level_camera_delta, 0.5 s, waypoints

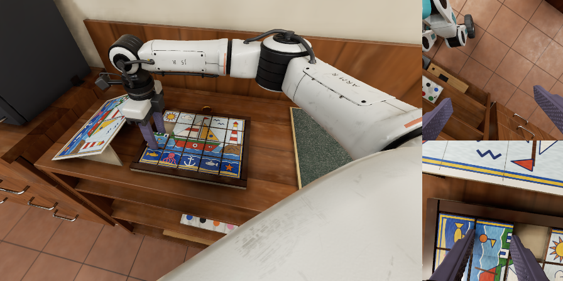R -168 427 371, 0 100 0, 18 0 98, 55. L -416 182 -74, 0 100 0, -87 0 -50, 128. Base. Head -30 50. Camera 466, 0 77 64, 100 0 0

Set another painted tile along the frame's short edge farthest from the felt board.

R500503501500500500515 L500500500 B500500500 E501499
